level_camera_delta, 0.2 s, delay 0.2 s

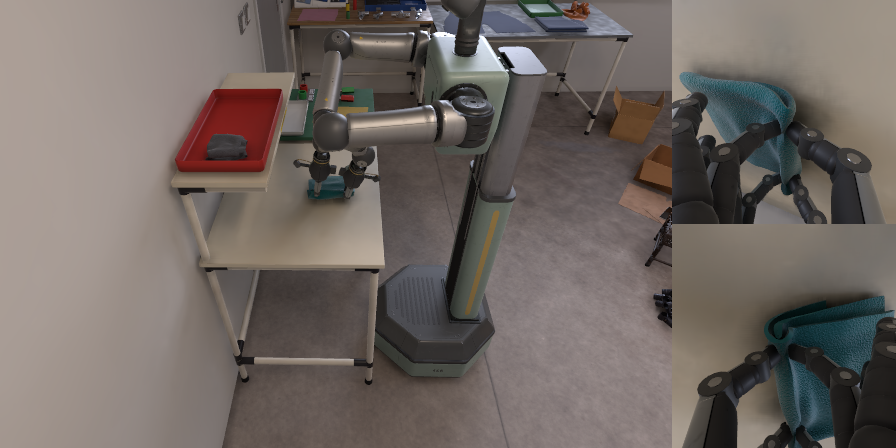R -95 998 1293, -15 98 11, 4 -11 99, 3, tips 0 -11 143, 23 89 140, 0 9 146, -23 87 142. L 15 999 1291, -24 90 35, -13 33 -94, 1, tips 0 11 143, 23 -78 145, 0 -8 146, -23 -77 145. Base. Camera 1039, -2 67 74, 100 2 0

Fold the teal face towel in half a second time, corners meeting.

R500497497500500500534t500480501i500514489m500520500r500517487 L500497497500500500536t500521502i500482490m500478501r500475485 B500500500
